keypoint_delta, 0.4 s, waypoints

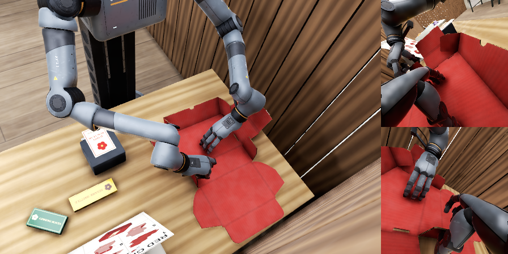R 173 996 437, 16 99 2, 98 -16 14, 29, tips 17 15 108, 27 78 109, 6 44 75, -13 40 67. L 250 1039 602, -2 100 -3, 80 3 60, 96, tips 17 13 121, 29 -106 123, 6 -107 124, -18 -107 121. Base. Camera 1055, 12 84 52, 99 -14 0

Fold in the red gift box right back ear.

R552515524504500501495502500t501500499i500500500m500500499r500500500 L501520499493498503506503513t499495501i500500500m500506503r500500500 B500500500
